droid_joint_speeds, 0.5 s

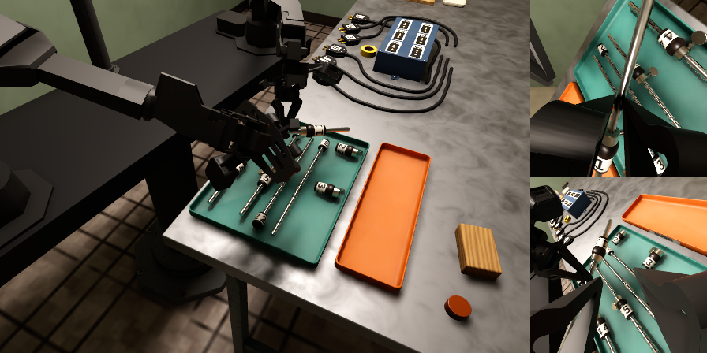R joints 27 29 79 55 53 118, 511 -92 153, 9 78 -62, 89 -34 -29, 38. L joints 49 34 71 9 38 85, 455 -20 119, 32 -52 -79, -55 58 -61, 9. Camera 754 -538 587, -39 58 -72, 82 57 2

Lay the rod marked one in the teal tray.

[0.16, 0.00, -0.21, -0.87, -0.02, -0.84, 0.43, 0.21, 0.28, -0.49, -0.69, 0.67, 1.46, 1.00]
